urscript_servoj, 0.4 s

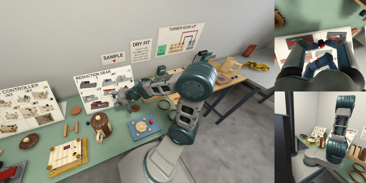R joints 63 -97 2 134 2 2 -15, 514 88 121, 58 34 -74, 47 61 64, 33, tips 0 -20 157, 34 0 161, 0 32 158, 24 0 98. Torso joints 574. Base. Camera 16 134 698, 65 -26 -72, -37 -93 0
servoj([1.1048, -1.6844, 0.0416, 2.3324, 0.0306, 0.0335, -0.2591])
rq_move(202)
set_thumb([0.000, -0.020, 0.157])
set_index([0.034, 0.000, 0.161])
set_middle([0.000, 0.032, 0.158])
set_ring([0.024, 0.000, 0.098])
set_torso([0.574])
set_base([0.000, 0.000, 0.0000])

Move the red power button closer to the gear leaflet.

servoj([1.1315, -1.7098, 0.1924, 2.3571, 0.0300, -0.1433, -0.2547])
rq_move(205)
set_thumb([0.000, -0.018, 0.156])
set_index([0.027, 0.000, 0.159])
